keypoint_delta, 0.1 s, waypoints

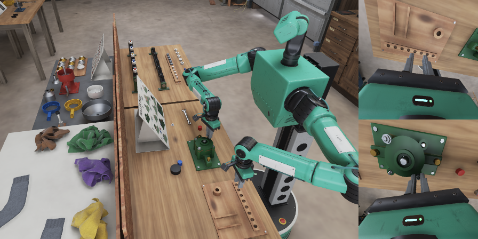R 172 979 1100, 0 100 0, -50 0 86, 12. L 262 926 733, 0 100 0, -27 0 96, 24. Base. Camera 1083, 0 62 78, 100 -1 0

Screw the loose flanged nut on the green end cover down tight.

R501501500480499509518499493 L500500501501500499500499499 B500499500
